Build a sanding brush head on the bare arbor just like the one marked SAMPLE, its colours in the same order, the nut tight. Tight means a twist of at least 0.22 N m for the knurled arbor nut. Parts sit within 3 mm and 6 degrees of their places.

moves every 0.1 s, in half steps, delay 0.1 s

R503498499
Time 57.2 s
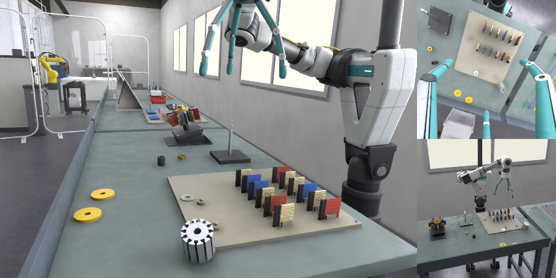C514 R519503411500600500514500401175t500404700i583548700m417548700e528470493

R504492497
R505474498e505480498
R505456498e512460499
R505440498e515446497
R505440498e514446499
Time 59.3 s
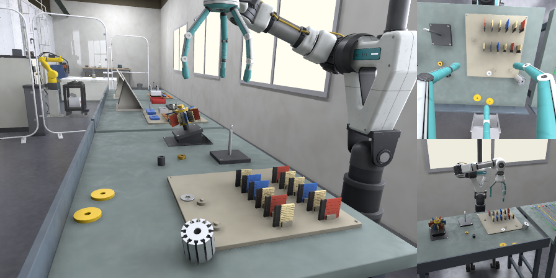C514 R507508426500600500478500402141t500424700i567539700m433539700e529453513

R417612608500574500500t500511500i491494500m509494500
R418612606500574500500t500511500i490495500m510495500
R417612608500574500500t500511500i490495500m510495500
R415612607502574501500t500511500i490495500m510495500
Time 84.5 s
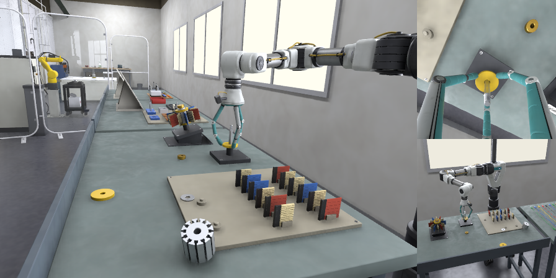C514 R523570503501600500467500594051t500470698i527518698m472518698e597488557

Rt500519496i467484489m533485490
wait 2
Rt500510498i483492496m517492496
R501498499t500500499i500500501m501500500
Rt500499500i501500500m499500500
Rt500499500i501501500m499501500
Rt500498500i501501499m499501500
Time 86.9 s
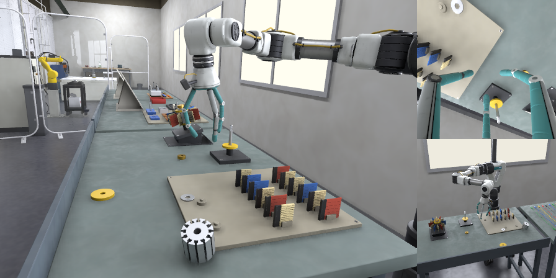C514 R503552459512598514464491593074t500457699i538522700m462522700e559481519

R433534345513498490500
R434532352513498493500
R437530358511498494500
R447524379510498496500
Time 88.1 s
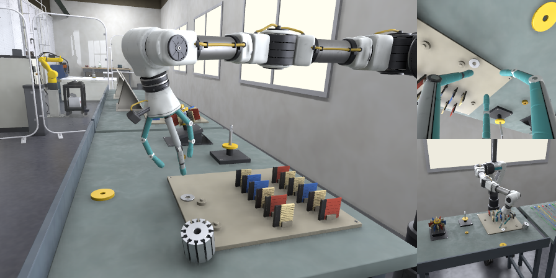C514 R485561421521595525461485591074t500457699i538522700m462522700e548487452

hold
R507496501
hold
hold
hold
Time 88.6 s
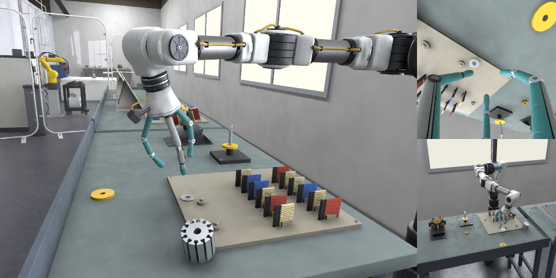C514 R485561421521595525461484591074t500457699i538522700m462522700e548487453

hold
B500500503
B500500513
B500500530
B500500546
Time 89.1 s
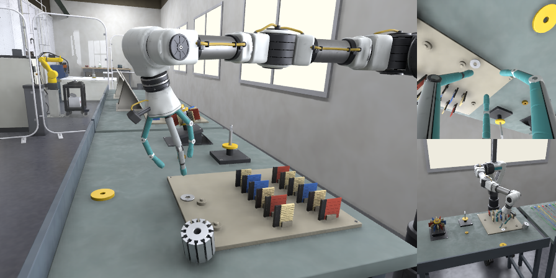C514 R485561418520595525459485590074t500457699i538522700m462522700e548487451

B500500559
B500500567
B500500569
B500500565
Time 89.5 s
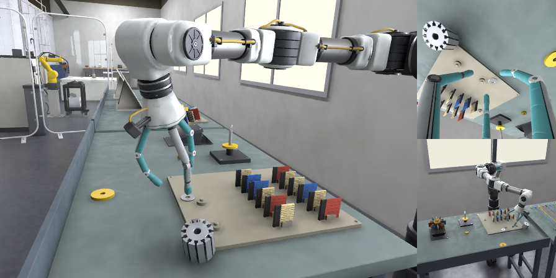C514 R489561389516595528446485582074t500457699i538522700m462522700e546487431

B500500556
B500500542
B500500525
hold
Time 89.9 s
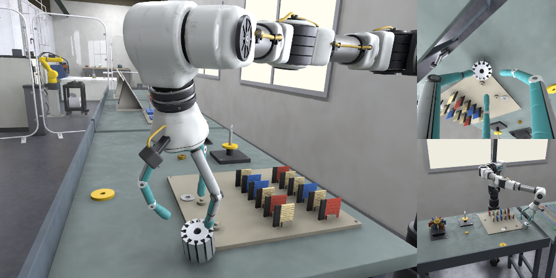C514 R499561359511594531433484572074t500457699i538522700m462522700e548487411

hold
hold
hold
R507498501
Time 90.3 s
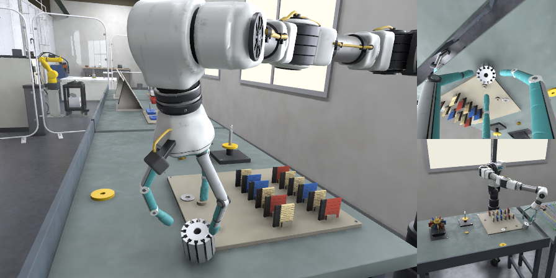C514 R499561357511595531432484571074t500457699i538522700m462522700e548487409

hold
hold
hold
R507514505
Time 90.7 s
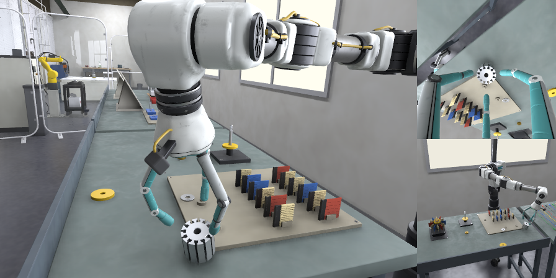C514 R500561357511595531432484571074t500457699i538522700m462522700e548487409

R509530509498502501500
R509546514
R509552514
R509548514
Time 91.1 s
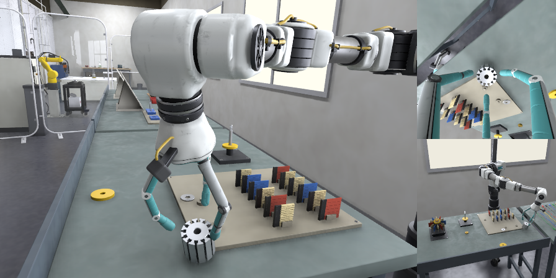C514 R500565358511595530432485572074t500457699i538522700m462522700e547489412

R508538512
R507524510499500503500
hold
hold
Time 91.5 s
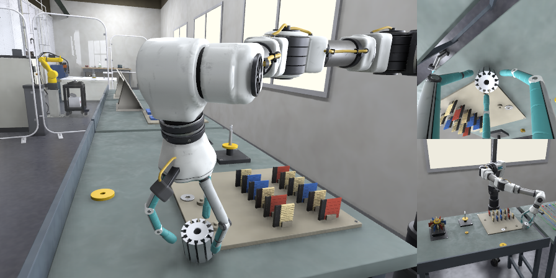C514 R501572360510595530432485572074t500457699i538522700m462522700e545492415

hold
hold
R504496500
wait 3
R504496498
hold
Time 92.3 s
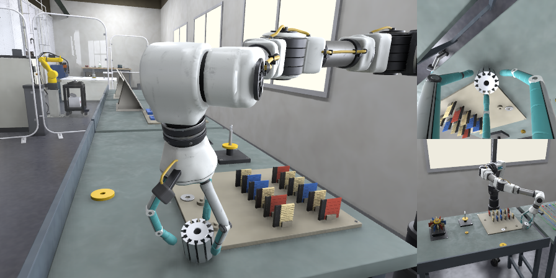C514 R501573360510595530433484572074t500457699i538522700m462522700e544493416

hold
hold
hold
Rt500503500i498498500m503499500
Rt500505500i496497500m505498500
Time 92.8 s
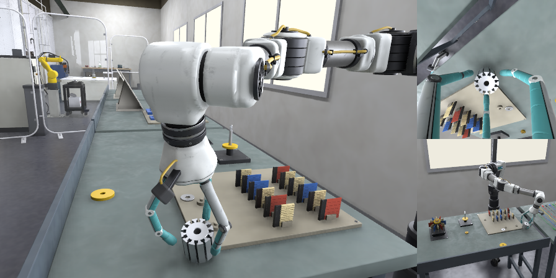C514 R501572360510595530433484572074t500457699i538522700m462522700e545493415

Rt500505500i496497500m504497500
Rt500505500i495497500m504497500
Rt500505500i495497500m504497500
Rt500505500i495497500m505497500
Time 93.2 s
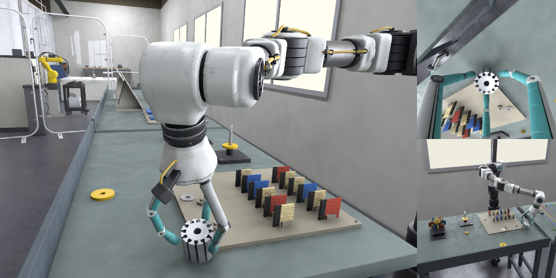C514 R501573360510595530433484572061t500464699i532519700m467519700e545493415

Rt500505500i495497500m505497500
Rt500500501i495497500m505497500
Rt500505499i493496498m507496498
Rt500513496i484491495m516491495
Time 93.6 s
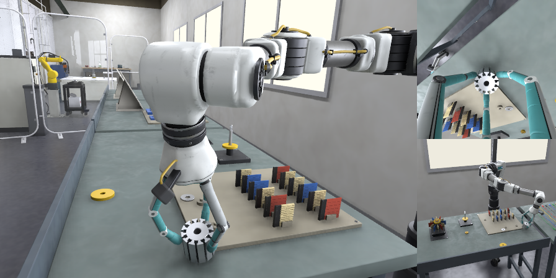C514 R501572360510595530433484572055t500466700i529516700m470517700e545493415

Rt500522494i474486492m526486492
Rt500521494i473485491m527485491
R504494503i473484491
R504480503
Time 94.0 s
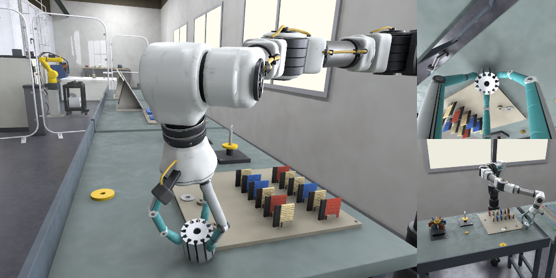C514 R501573360510595530433484572051t500469698i528517699m472517699e545493415

R503462507m526484491
R507444532496502502500
R511434564491504504500e452462616
R513426600485506505500e440456671
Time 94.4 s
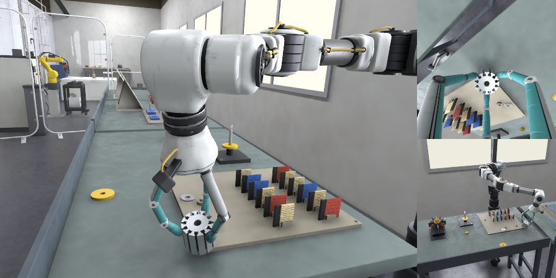C514 R501568361509595529433484572051t500469698i528516699m472517699e543491418

R517420627481506507500e447456703
R519416642479508508500e463462713
R522416647477508509500e480470713
R522416647477508509500e499476707
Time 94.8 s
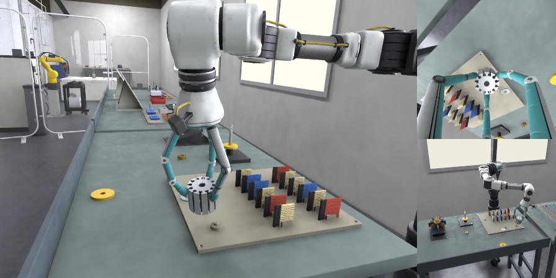C514 R502557379506598519436489576051t500469698i528516699m472517699e534484446

R521416645478508506500
R521418641478508506500
R518424631480508505500
R515438610485508505500
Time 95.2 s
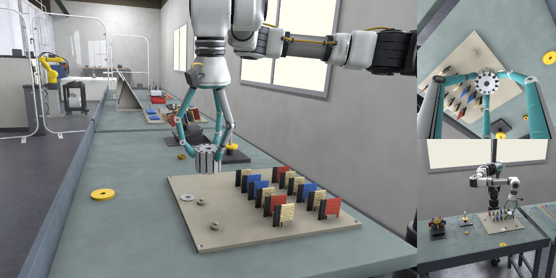C514 R504545400502600507439496579051t500469698i528516699m472517699e535480478

R512450585488506503500
R509468551
R506480526
hold
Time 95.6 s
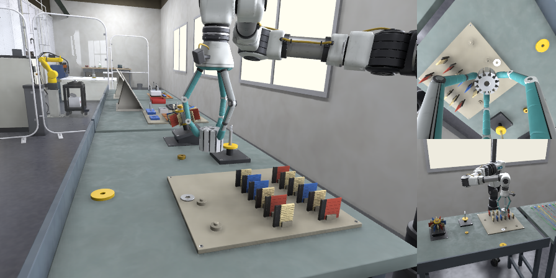C514 R505538413500600500442500581051t500469698i528517699m472517699e541481496

hold
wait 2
R504496500
hold
B500500497
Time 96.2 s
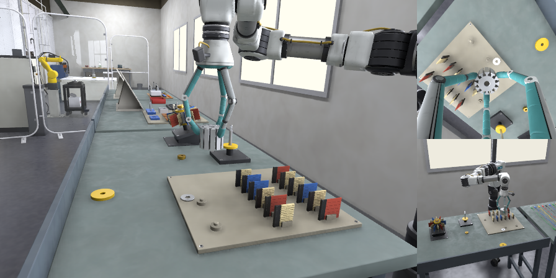C514 R505537414500600500442500581051t500469698i528517699m472517699e541480497

B500500487
B500500473
B500501459
B500501447
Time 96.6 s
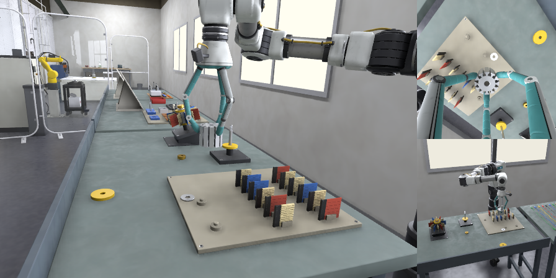C514 R505538422500600500446500584051t500469698i528516699m472517699e544480502

B500501436
B500501429
B499502424
B499502423
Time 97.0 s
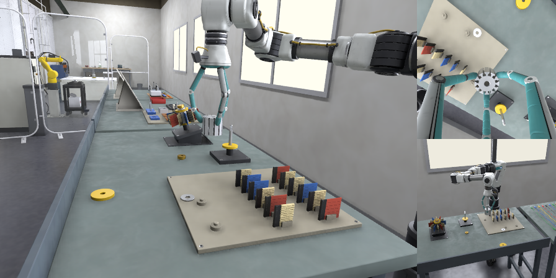C514 R507538453500600500463500593051t500469698i528516699m472517699e559480523

B500502424
B500501429
B500501437
B500501447
